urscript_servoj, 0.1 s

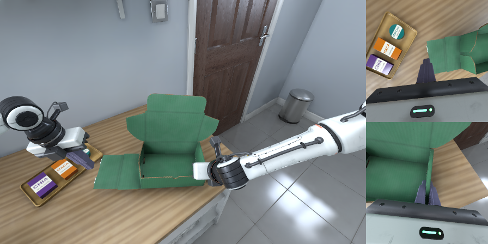R joints 87 34 -126 114 26 -56 114, 494 -118 800, 57 13 -81, 1 -99 -15, 9. L joints 85 57 -94 100 86 -71 45, 500 269 885, 14 -13 -98, 2 -99 14, 0. Torso joints 377. Base. Camera 153 -10 1353, 74 -9 -66, -12 -99 0
servoj([1.5186, 0.5882, -2.1946, 1.9981, 0.4617, -0.9739, 1.9978]) # right
rq_move(237) # right
servoj([1.4759, 1.0032, -1.6430, 1.7463, 1.4948, -1.2334, 0.7822]) # left
rq_move(255) # left
set_torso([0.377])
set_base([0.000, 0.000, 0.0000])

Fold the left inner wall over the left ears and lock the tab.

servoj([1.5090, 0.6195, -2.1876, 1.9998, 0.4400, -0.9312, 2.0063]) # right
rq_move(255) # right
servoj([1.3531, 1.0427, -1.6298, 1.6676, 1.5460, -1.0826, 0.6442]) # left
rq_move(247) # left
set_base([0.000, 0.000, 0.0003])
